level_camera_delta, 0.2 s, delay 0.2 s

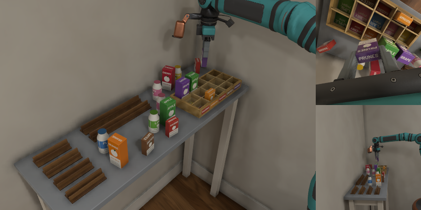R 201 491 1076, 0 100 0, -7 0 -100, 45. Camera 685, 0 58 81, 100 0 0

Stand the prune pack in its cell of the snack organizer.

R572508508500538499497
